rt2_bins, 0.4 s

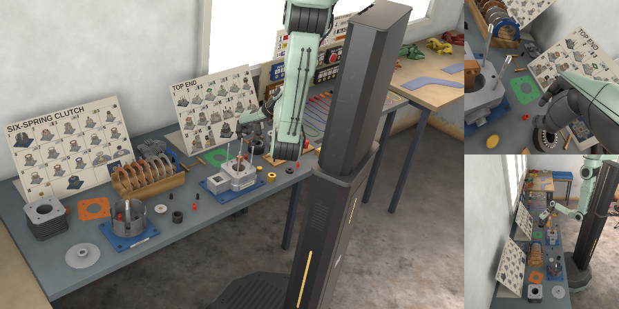R 353 -254 92, 1 -6 -100, 98 17 0, 14, tips 19 33 149, 20 79 150, 8 52 89, -13 48 80. Base. Camera -424 1201 1178, 41 -71 -58, -84 -54 8

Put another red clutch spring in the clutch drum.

0 128 128 116 128 128 128 225 128 128 128 128 128 128 128 128 128 128 128 128 128 128 128
